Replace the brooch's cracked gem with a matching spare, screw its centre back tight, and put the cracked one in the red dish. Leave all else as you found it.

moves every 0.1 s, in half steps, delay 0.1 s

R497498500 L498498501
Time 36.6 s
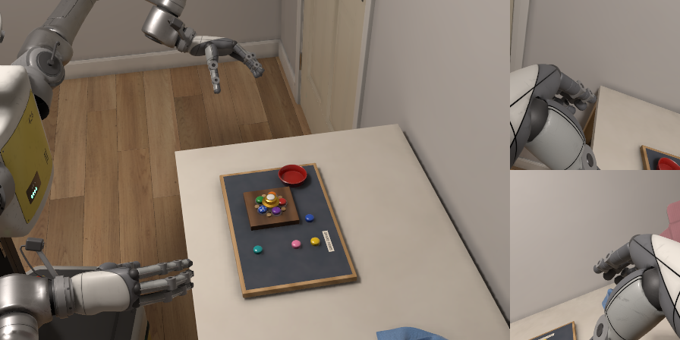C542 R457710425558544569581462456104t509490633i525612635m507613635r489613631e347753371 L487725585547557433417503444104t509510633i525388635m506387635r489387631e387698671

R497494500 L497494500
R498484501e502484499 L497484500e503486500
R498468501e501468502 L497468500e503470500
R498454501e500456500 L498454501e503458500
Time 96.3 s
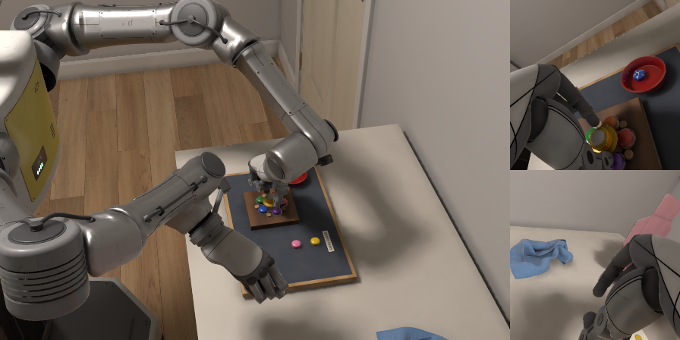C542 R504729426534594494567471432010t517532622i518570624m507546580r489543571e433651378 L507751509500600501554501416020t514475634i516424635m507454579r489456571e471662543

L498500504499378498500
L498500504497378500500
L498500504497378500500
L497498503498376501500e504500602
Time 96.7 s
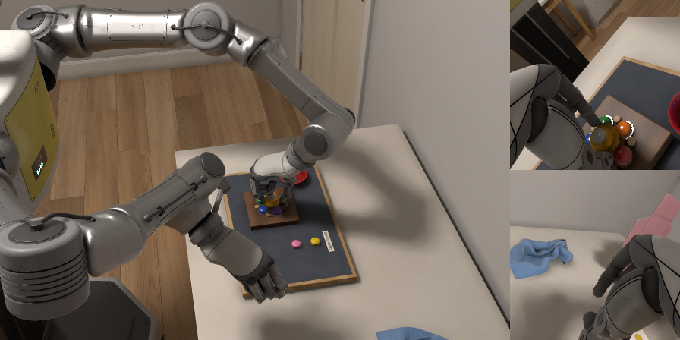C542 R504729426534594494567471432010t517532622i518570624m507546580r489543571e433651378 L507752508501600501599499488020t514475634i516424635m507453580r489456571e474672554

L497498503498376501500
L497496503497376500500
L498496504496376498500
L498496504496376498500e472460609
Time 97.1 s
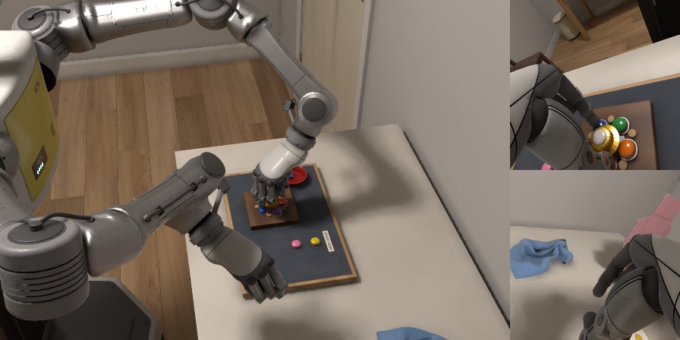C542 R504729426534594494568471432010t517532622i518570624m507546580r489543571e433651378 L507752509500600502564499577020t514475634i516424635m507453580r489456571e473666582

L497496503497376500500
L497496503497376500500
L496498501497376497500
L497496500497376497500
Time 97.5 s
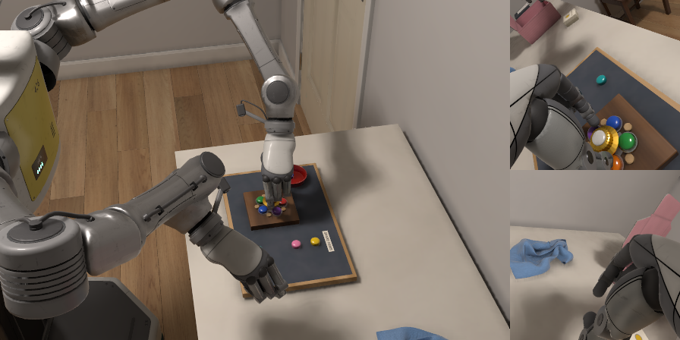C542 R504729426534594494567471432010t517532622i518570624m507546580r489543571e433651378 L507752509499600501479499598020t514475634i516424635m507453580r489456571e467652594

L496496498499376498500
L499496498499376498500e483408382
L500498503502380496500e489444393
L499502511505394496500e500482423
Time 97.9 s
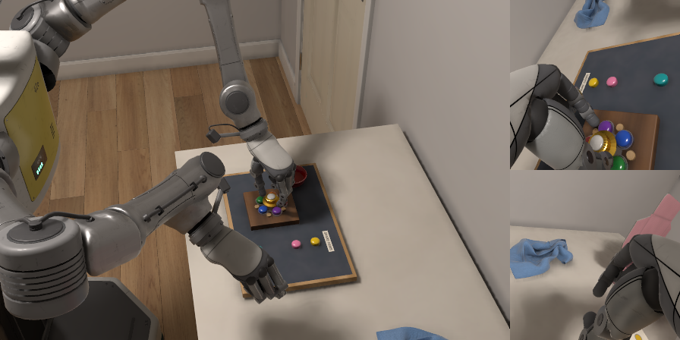C542 R504729426534594494567471432010t517532622i518570624m507546580r489543571e433651378 L507751507499600498411500546020t514475634i516424635m507453580r489456571e463634575

L496504511504414499500e509508450
L497502508504438499500e512518468
L495502504503458497500e511520482
L495500504503478497500
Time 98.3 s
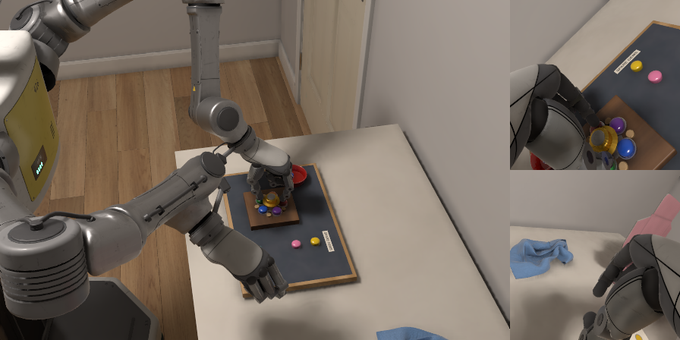C542 R504729426534594494568471432010t517532622i518570624m507546580r489543571e433651378 L507752509499600499400499502020t514475634i516424635m507453580r489456571e464636569

hold
hold
hold
L498498501t501498500i500502500
L500498500t501495500i500505500e507510508
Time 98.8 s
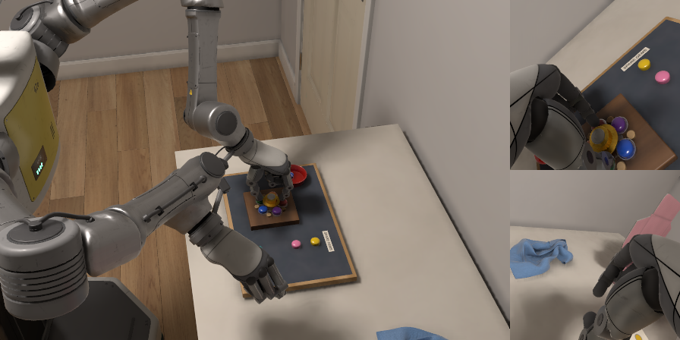C542 R504729426534594494567471432010t517532622i518570624m507546580r489543571e433651378 L506752509500600500400500496020t514475634i516424635m507453580r489456571e465637568

Lt501495500e509516513
L500500503t501495500i500505500
Lt501496500i500505500
Lt500501500i500505500
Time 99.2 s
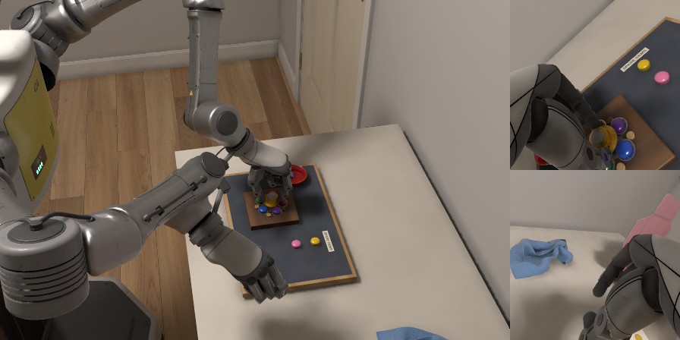C542 R504729426534594494567471432010t517532622i518570624m507546580r489543571e433651378 L507752509500600500400500496012t515470634i517429636m507453580r489456571e466638569

Lt500498499i500503499
Lt501493498i501507498m500500499r500500499
Lt501487497i501510497m500500496r500500497
Lt501487497
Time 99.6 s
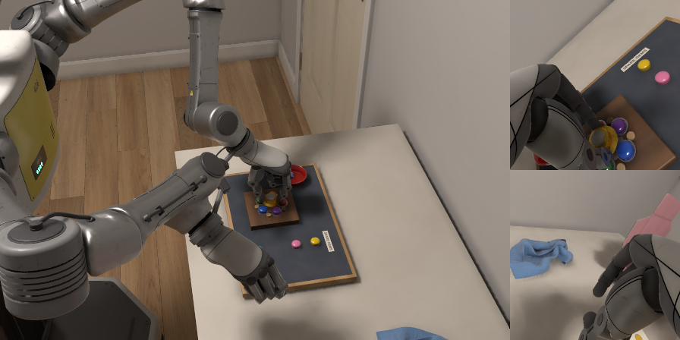C542 R504729426534594494567471432010t517532622i518570624m507546580r489543571e433651378 L507752509500600500400500496011t515469634i516431635m507453578r489456570e466638569

L498498501500502500500t501487497i502511497m500500497r500500497
L498498501500516500500t501488497m500500497r500500497e505516527
L497498503498532501500t501488497m500500497r500500497e508532562
L498498504498554501500t501488497m500500497r500500497e505538583
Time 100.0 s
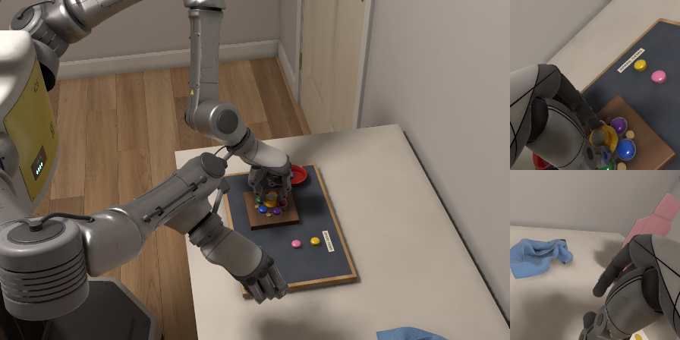C542 R504729426534594494567471432010t517532622i518570624m507546580r489543571e433651378 L507752508500600501400500504011t515469634i517431636m507452574r489456566e466639572

L500498503497574500500t501488497m500500497r500499497
L498498501497596500500t501488497m500500497r500499497
L498498501498612501500t501488497m500500497r500499497e490512559
L500498503499618498500t501488497m500500497r500499498
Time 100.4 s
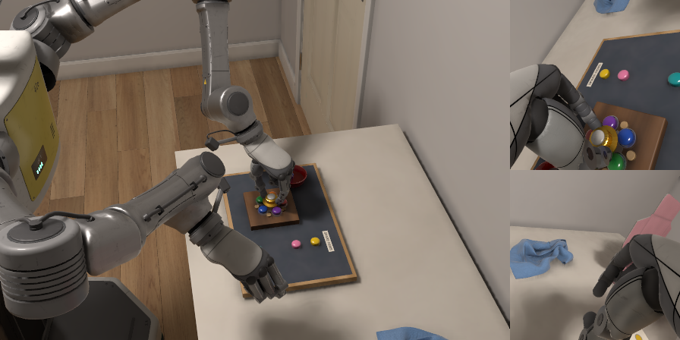C542 R504729426534594494567471432010t517532622i518570624m507546580r489543571e433651378 L507752509500600500419500558011t515469634i517431635m507452571r489455562e466645588

L500498503497620500500t501488497m500499498
L500500503498622501500t501488497r500498499e516520470
L501498502498622501500t501488497
L498498501498622501500t501488497e534570457
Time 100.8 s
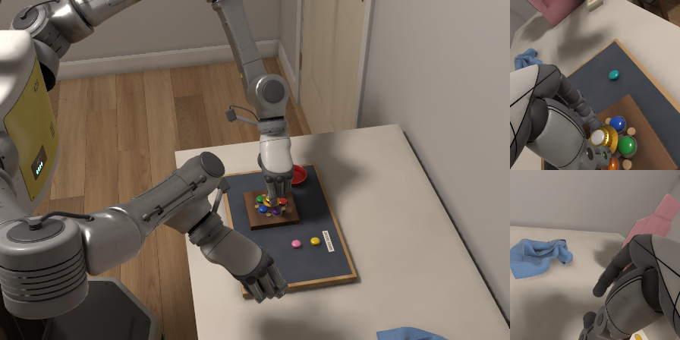C542 R504729426534594494567471432010t517532622i518570624m507546580r489543571e433651378 L507752508501600500504500600011t515469634i517431636m507451568r489453560e467649587

L501498502500620503500e538588449
L501502504501620502500e535590430
L500502503503620500500
L498502501503620500500t501490497
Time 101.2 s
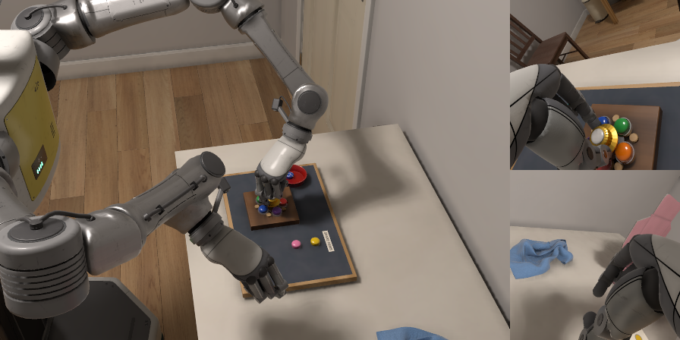C542 R504729426534594494567471432010t517532622i518570624m507546580r489543571e433651378 L507752509500600499579500561010t516467634i517430636m507451568r489453560e474664574

L499500498503620500500t500491497
L499500498503622500500t500491498
L499498498503620500500
L499498498502620499500
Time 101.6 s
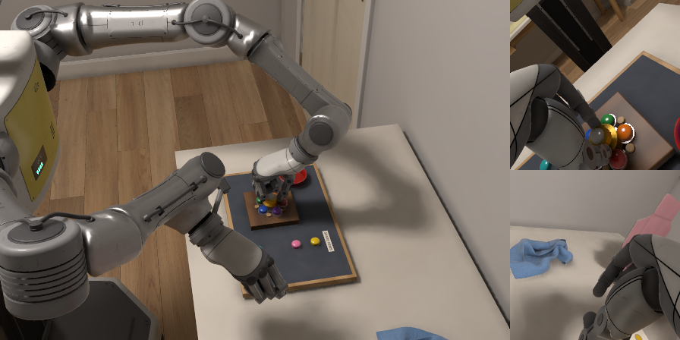C542 R504729426534594494567471432010t517532622i518570624m507546580r489543571e433651378 L507752509500600499599500489010t516467634i517429636m507451568r489453560e475670557

L497498500502620499500
L497498500503622497500t500491498
L498498501503622497500t500491497e486460472
L498498501502622499500t500491497
